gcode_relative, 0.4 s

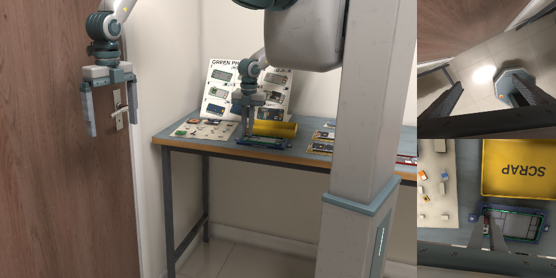R 440 -310 36, 0 0 -100, -96 -30 0, 14. L 464 319 218, 0 0 -100, 0 -100 0, 128. Base. Camera -365 922 534, 60 -73 -34, -77 -63 0

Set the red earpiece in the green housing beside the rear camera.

T1 G91 G1 X-0.4 Y-0.4 Z-1.7 A-0.3 B-0.2 C0.0 S9.8
